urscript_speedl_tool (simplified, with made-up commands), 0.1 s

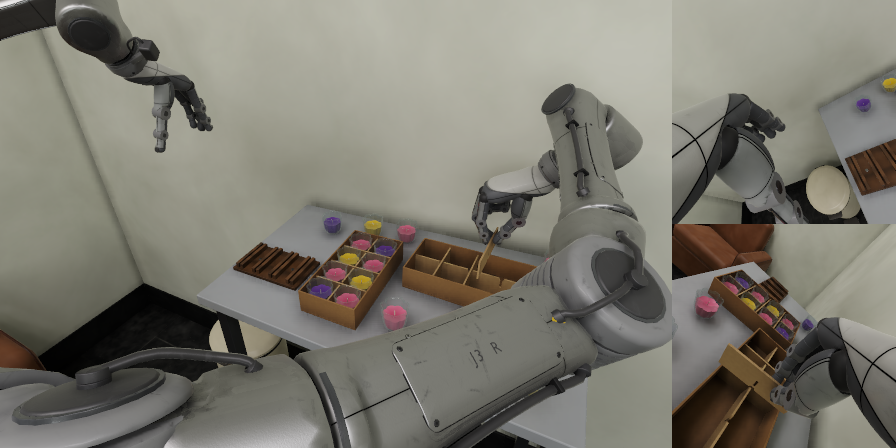R 265 418 615, -6 99 9, -90 -9 42, 0, tips 17 43 134, 25 58 135, 7 56 135, -11 47 60. L -299 225 725, 0 100 0, -33 0 -94, 104, tips 9 10 133, 25 -112 135, 6 -113 135, -11 -113 131. Base. Camera 1339, -3 52 85, 100 6 0

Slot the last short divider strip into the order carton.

right: speedl(in_tool([-0.008, -0.074, 0.069, 0.00, -0.03, -0.01]), a=5)
right: rq_move(255)
right: set_thumb([-0.010, -0.009, 0.000])
right: set_index([0.000, 0.000, 0.000])
right: set_middle([0.000, 0.000, 0.000])
right: set_ring([0.000, 0.000, 0.000])
left: speedl(in_tool([0.000, 0.000, 0.000, 0.00, 0.00, 0.00]), a=5)
left: rq_move(0)
left: set_thumb([0.000, 0.000, 0.000])
left: set_index([0.000, 0.000, 0.000])
left: set_middle([0.000, 0.000, 0.000])
left: set_ring([0.000, 0.000, 0.000])
set_base([0.000, 0.000, 0.00])
